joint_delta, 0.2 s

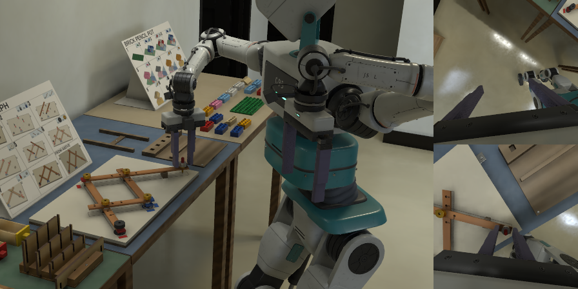R joints 80 79 -95 133 79 -81 140, 310 -307 60, 0 0 -100, -99 -11 0, 38. L joints 25 119 -2 119 126 -97 25, 282 403 321, 0 0 -100, 0 -100 0, 128. Torso joints 342. Base. Camera 924 1537 942, -34 -86 -39, -94 35 4

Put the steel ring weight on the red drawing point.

R514504514506521481498500 L501500500500500500500500
